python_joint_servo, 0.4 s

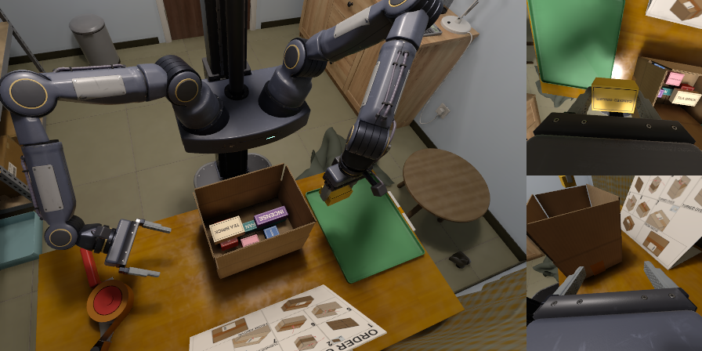R joints 70 54 34 85 21 62 52, 457 -360 155, 37 83 -42, 92 -40 0, 108. L joints 7 36 27 98 -41 62 46, 473 139 243, 0 0 -100, 11 -99 0, 74. Torso joints 565. Base. Camera 741 -224 918, -47 23 -85, 34 94 7
right.servo_j([1.228, 0.934, 0.594, 1.488, 0.362, 1.085, 0.901])
right.gripper.move(0.108)
left.servo_j([0.123, 0.635, 0.477, 1.711, -0.708, 1.082, 0.807])
left.gripper.move(0.074)
torso.move(0.565)
base.move(0.000, 0.000, 0.000)

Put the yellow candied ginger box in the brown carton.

left.servo_j([-0.109, 0.715, 0.496, 1.580, -0.674, 1.201, 0.936])
left.gripper.move(0.071)
